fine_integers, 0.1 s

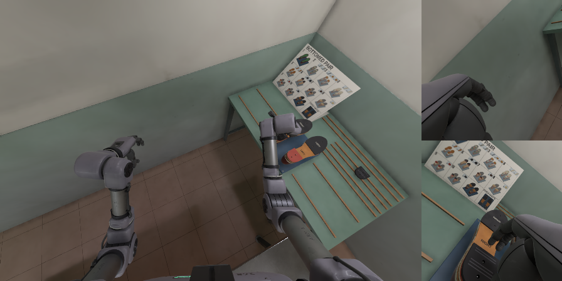R 540 -397 976, 0 0 -100, 39 -92 0, 69, tips 15 5 124, 24 89 126, 5 89 125, -11 40 66, -27 37 59. L 430 310 1058, 0 0 -100, -100 0 0, 63, tips 15 -7 124, 24 -86 125, 5 -86 125, -11 -40 66, -27 -38 59. Base. Camera 218 -2 1652, 39 -2 -92, -4 -100 0
53982,-39707,97624,30789,6222,-28,6919,1474,494,12429,2435,8924,12560,500,8900,12546,-1132,4023,6583,-2702,3747,5944,43007,31018,105784,-22180,22215,-40,6333,1502,-738,12417,2401,-8553,12537,500,-8589,12547,-1126,-3952,6579,-2709,-3780,5920,0,0,0

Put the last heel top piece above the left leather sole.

54005,-39721,97610,30787,6225,-30,7779,1478,10,12423,2495,9299,12553,500,9352,12542,-1136,4022,6593,-2705,3746,5953,43023,31011,105776,-22180,22214,-43,6389,1513,-745,12419,2445,-8565,12538,500,-8605,12549,-1158,-3948,6590,-2738,-3773,5929,2,-13,0
